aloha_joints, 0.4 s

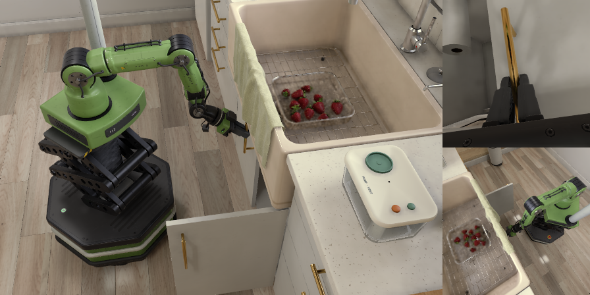R joints -43 78 6 99 19 -51 15, 438 363 551, 68 46 -57, -56 83 0, 12. Torso joints 22. Camera 1032 -670 1779, -38 55 -74, 82 57 1
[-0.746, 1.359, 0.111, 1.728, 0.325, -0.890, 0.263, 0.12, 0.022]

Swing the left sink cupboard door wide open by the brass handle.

[-0.765, 1.352, 0.242, 1.867, 0.656, -0.916, 0.540, 0.08, 0.022]
